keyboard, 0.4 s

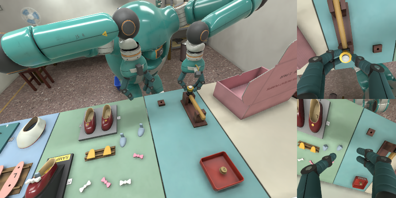R -70 326 382, -1 100 1, 83 0 56, 50, tips 0 -34 145, 12 33 147, -12 33 146. L 149 401 478, 0 100 -1, -100 0 6, 19, tips 0 18 145, 12 -18 146, -12 -18 146. Base. Camera 507, -7 69 72, 99 10 0

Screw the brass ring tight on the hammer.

L> d1 r1 w1 e49 x15
